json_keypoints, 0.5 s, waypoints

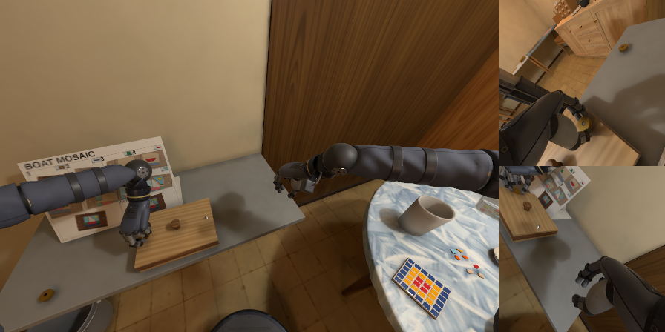R 483 -123 174, 0 0 -100, 70 71 0, 21, tips 15 29 124, 24 64 125, 6 64 125, -10 40 66, -22 39 60. L 389 355 67, 0 -2 -100, 100 -9 0, 22, tips 15 -28 124, 24 -65 126, 6 -65 126, -10 -43 56, -22 -42 51. Base. Camera 133 1 615, 73 0 -68, -1 -100 0
{"right": {"points": [482.9, -122.9, 294.3, 468.9, -137.6, 174.3, 497.3, -108.6, 174.3], "thumb": [15.3, 28.9, 124.2], "index": [23.8, 64.5, 125.1], "middle": [6.4, 64.5, 125.0], "ring": [-9.8, 40.2, 66.0], "little": [-21.5, 39.3, 59.7]}, "left": {"points": [389.8, 357.0, 186.8, 410.4, 352.9, 66.8, 368.5, 356.8, 66.8], "thumb": [15.3, -28.0, 124.3], "index": [23.7, -64.7, 125.5], "middle": [6.1, -65.3, 125.6], "ring": [-10.0, -43.2, 55.8], "little": [-21.8, -41.8, 51.2]}, "base": [0.0, 0.0, 0.000]}

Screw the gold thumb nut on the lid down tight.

{"right": {"points": [482.9, -123.6, 294.2, 468.9, -138.3, 174.2, 497.4, -109.2, 174.2], "thumb": [15.5, 29.0, 124.2], "index": [23.8, 64.6, 125.1], "middle": [6.4, 65.1, 125.0], "little": [-21.3, 39.3, 59.8]}, "left": {"points": [389.5, 354.7, 186.6, 414.3, 351.0, 66.6, 364.4, 355.8, 66.6], "thumb": [16.2, -23.3, 124.3], "index": [23.6, -69.7, 125.4], "middle": [6.1, -69.9, 125.5], "ring": [-10.2, -43.5, 55.6], "little": [-21.3, -41.4, 51.6]}, "base": [-0.1, 0.0, 0.000]}
